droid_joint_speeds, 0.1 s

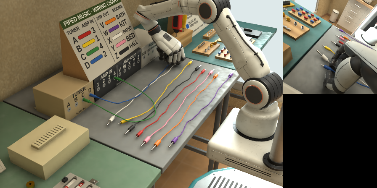R joints 17 41 72 -59 119 127, 574 -263 1, 7 -18 -98, -100 -6 -6, 7, tips 24 46 155, 25 88 156, 9 61 105, -14 59 91, -31 56 82. Torso joints 317. Base. Camera -146 1181 800, 45 -73 -52, -85 -53 0

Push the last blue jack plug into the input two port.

[0.00, 0.00, 0.00, 0.00, 0.00, 0.00, 0.95, 0.000, 0.000, 0.000, 0.000, 0.000, 0.000, 0.000, 0.000, 0.000, 0.000, -0.010, 0.010, 0.007, 0.001, 0.014, 0.000, 0.000, 0.000, 0.00]
